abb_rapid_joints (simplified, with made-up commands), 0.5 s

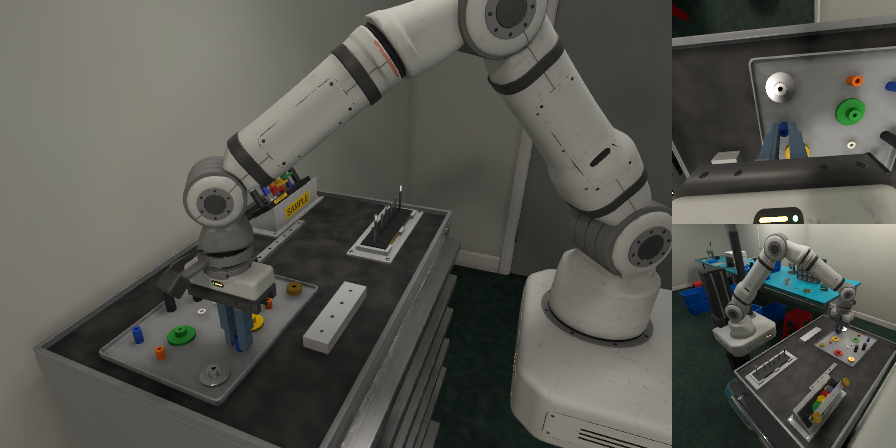R joints -34 34 92 0 54 -54, 538 327 26, 0 0 -100, 100 -3 0, 12. Torso joints 517. Base. Camera 207 726 457, 36 -81 -46, -92 -40 -2
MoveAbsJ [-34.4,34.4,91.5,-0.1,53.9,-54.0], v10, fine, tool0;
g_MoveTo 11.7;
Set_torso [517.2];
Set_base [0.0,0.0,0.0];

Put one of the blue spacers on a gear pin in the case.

MoveAbsJ [-33.7,32.1,92.2,-0.1,55.6,-54.8], v20, fine, tool0;
g_MoveTo 0.3;
Set_base [0.3,0.0,0.0];
